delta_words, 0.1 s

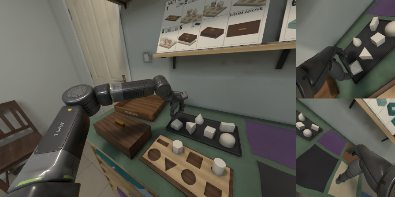R 464 145 22, 0 100 0, 56 0 83, 96, tips 15 -12 123, 21 106 124, 4 106 125, -13 107 122, -28 104 102. L 130 332 465, 0 100 1, -76 1 -66, 58, tips 15 -10 124, 23 -83 125, 6 -83 125, -10 -41 66, -21 -39 59. Base. Head 34 17. Camera 429, -4 43 90, 100 10 0

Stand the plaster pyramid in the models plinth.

R right 0 L right 1 down 10 away 1 open 7t500504500i500497500m500496500r500500500l500500500 B500500500
